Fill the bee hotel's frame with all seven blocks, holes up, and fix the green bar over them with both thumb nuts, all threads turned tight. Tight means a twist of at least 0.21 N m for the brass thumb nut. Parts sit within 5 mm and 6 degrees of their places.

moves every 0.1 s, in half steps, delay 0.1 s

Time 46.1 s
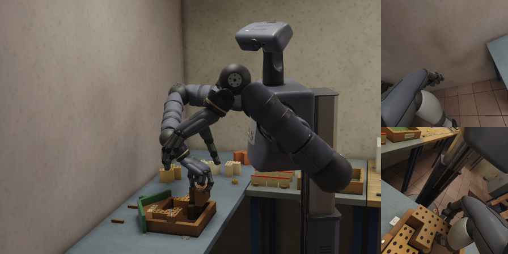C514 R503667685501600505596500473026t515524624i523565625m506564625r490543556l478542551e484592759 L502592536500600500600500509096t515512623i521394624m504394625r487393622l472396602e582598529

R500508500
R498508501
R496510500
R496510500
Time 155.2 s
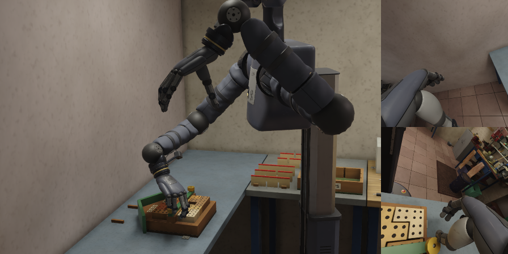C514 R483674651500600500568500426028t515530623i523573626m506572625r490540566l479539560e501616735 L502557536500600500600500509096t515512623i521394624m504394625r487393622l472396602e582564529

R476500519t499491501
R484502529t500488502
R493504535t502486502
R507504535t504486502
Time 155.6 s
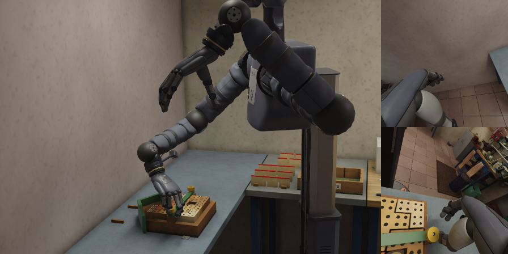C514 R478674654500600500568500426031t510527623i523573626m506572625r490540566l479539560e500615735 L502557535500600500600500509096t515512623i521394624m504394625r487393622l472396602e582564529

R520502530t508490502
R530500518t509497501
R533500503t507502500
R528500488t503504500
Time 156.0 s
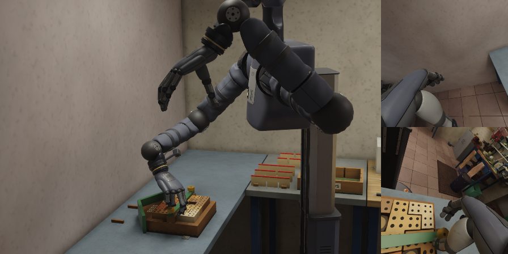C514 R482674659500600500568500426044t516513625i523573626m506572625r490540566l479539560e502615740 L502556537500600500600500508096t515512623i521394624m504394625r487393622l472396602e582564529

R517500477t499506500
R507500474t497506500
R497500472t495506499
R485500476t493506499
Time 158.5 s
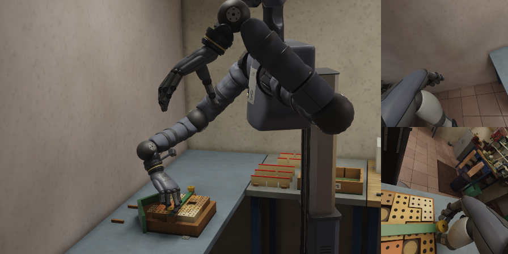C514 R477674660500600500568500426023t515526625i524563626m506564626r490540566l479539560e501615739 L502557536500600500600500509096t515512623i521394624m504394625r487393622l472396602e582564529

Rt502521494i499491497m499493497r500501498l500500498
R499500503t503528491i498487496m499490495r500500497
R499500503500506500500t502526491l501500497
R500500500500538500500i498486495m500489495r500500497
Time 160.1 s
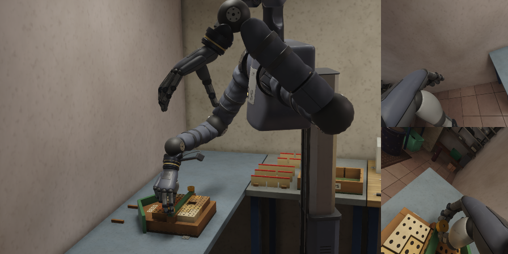C514 R477675660500600500470500405018t510529624i524561625m508563625r490542557l478542551e521624753 L502557536500600500600500509096t515512623i521394624m504394625r487393622l472396602e582564529

R500498500500546500500
R501498502t517534485r500501499
hold
R501498502500502500500
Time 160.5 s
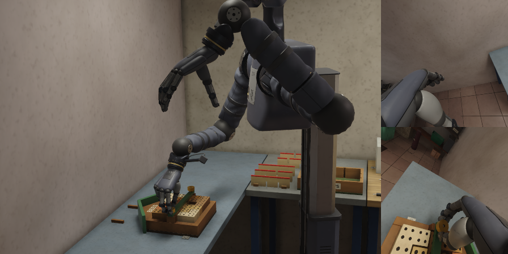C514 R477674660500600500447500415018t510529624i524561625m508563625r490542556l478542551e528628751 L502557536500600500600500509096t515512623i521394624m504394625r487393622l472396602e582564529

Rt518535484i496483493m497482491
Rt514527491i497487496m498486494
R500500500t505509498i499495499m500495498
Rt500499500i501500500m501501500
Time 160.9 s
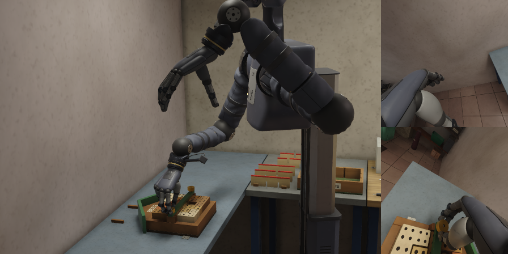C514 R477674660500600500447500415018t510529624i524562626m506563625r490543556l478542551e528628751 L502557536500600500600500509096t515512623i521394624m504394625r487393622l472396602e582564529

Rt500498500i500502500m501502500
R503496501t500497500i500503500m501503500
R503474501t501496500i500504500m501504500
R503450501t503489500i500512500m500512500r500498504l501498502
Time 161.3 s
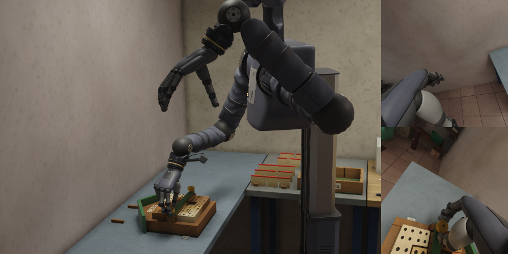C514 R477674660500600500446500416024t509526624i524564626m508566625r490543556l478542551e528628750 L502557536500600500600500508096t515512623i521394624m504394625r487393622l472396602e582564529

R510426497t504487500i500515500m499514500r500499503l501497503
R523412492t504491500i499512500m498510500r500498507l501498506
R544416486t503496500r500499504l500499503
R561428479l500500502
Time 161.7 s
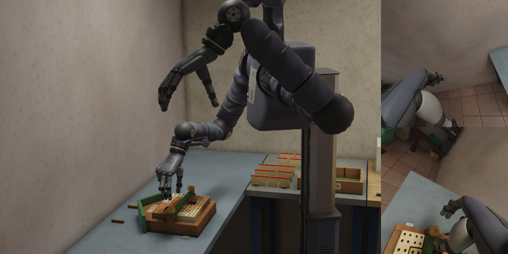C514 R481657659500600500446500416050t513514624i524579626m507579626r490541561l479539555e525627751 L502557536500600500600500509096t515512623i521394624m504394625r487393622l472396602e582564529

R571440476r500500502l500500502
R569450477r500501503
R555466480r500500502
R535478489r500500502l501500502
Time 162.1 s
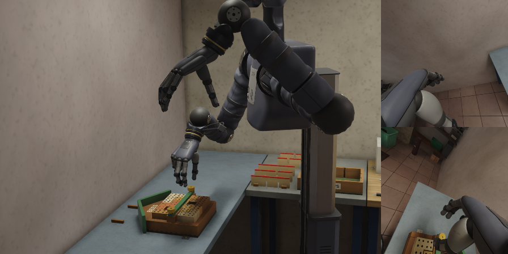C514 R495645654500600500446500416051t514514624i524579626m506580626r490541564l478539558e526629746 L502557536500600500600500509096t515512623i521394624m504394625r487393622l472396602e582564529

R518490495
hold
R500500500r500500501
hold
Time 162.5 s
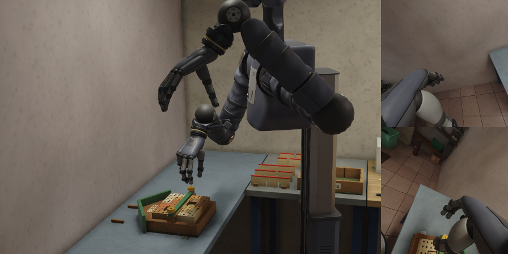C514 R499643653500600500446500416051t514514624i524579626m506580626r490540565l479539559e527630744 L502557536500600500600500509096t515512623i521394624m504394625r487393622l472396602e582564529

hold
hold
hold
hold
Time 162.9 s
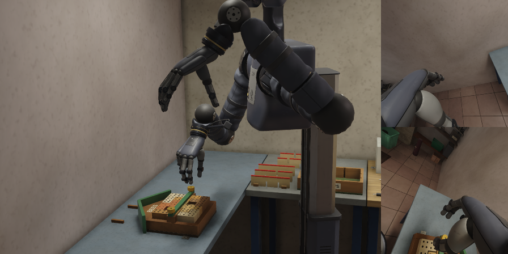C514 R499643653500600500446500416051t514514624i524579626m506580626r490540566l479539559e527630744 L502557536500600500600500509096t515512623i521394624m504394625r487393622l472396602e582564529

hold
hold
hold
hold
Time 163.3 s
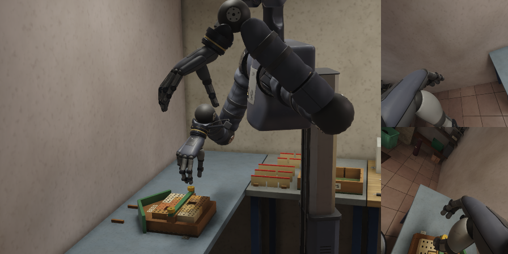C514 R499643653500600500446500416051t514514624i524579626m506580626r490540566l479539559e526630744 L502557536500600500600500509096t515512623i521394624m504394625r487393622l472396602e582564529

done
